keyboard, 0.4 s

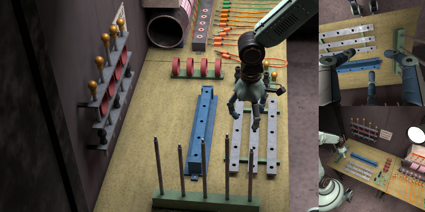R 191 1073 1253, 1 100 0, -75 0 -66, 73, tips 0 -51 147, 36 21 147, -36 21 147. Base. Camera 1319, -5 63 78, 100 8 0

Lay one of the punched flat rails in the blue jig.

> a8 f49 w58 e16 x15 thumb 0 6 0 index -5 -2 -1 middle 5 -3 -1
